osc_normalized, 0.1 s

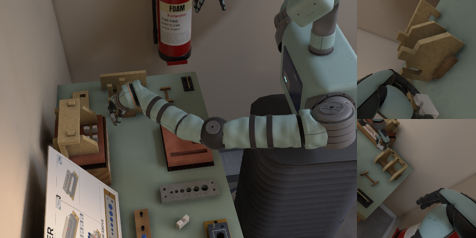R 291 -423 1091, 0 0 -100, 100 0 0, 81, tips 13 -10 103, 18 89 104, 3 90 105. L 663 -88 897, 32 13 -94, -37 93 0, 23, tips 13 -13 104, 13 -60 105, 5 -37 56. Base. Camera 544 898 1931, -7 -68 -73, -100 10 1

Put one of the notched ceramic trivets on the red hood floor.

[0.000, 0.000, 0.000, 0.000, 0.000, 0.000, -1.00, 0.000, 0.000, 0.000, 0.000, 0.000, 0.000, 0.000, 0.000, 0.000, -0.022, 0.005, 0.126, -0.005, 0.007, 0.021, 0.80, 0.000, 0.000, 0.000, 0.000, 0.000, 0.000, 0.000, 0.000, -0.010, 0.000, 0.000, 0.000]
